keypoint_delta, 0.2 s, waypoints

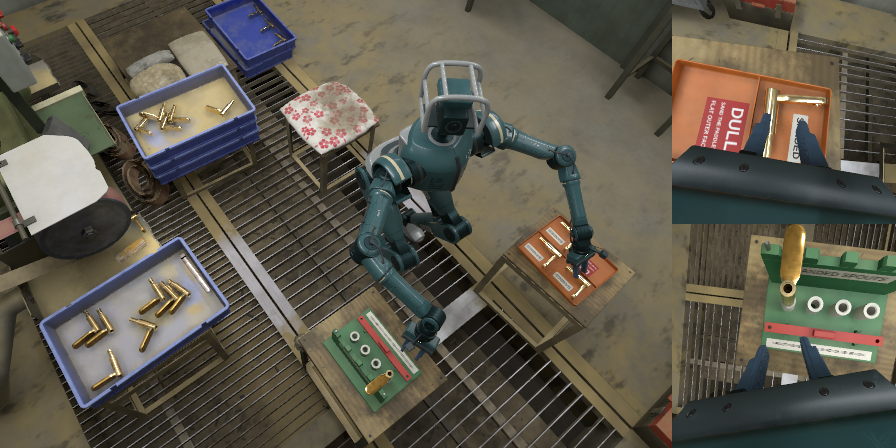R 292 1565 355, -21 94 -27, -84 -3 55, 44. L 1045 1718 717, 27 85 -44, -84 -1 -54, 36. Base. Camera 2259, 2 88 48, 100 -2 0

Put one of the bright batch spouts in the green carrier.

R500500500 L504509498504502503502502507 B500500500
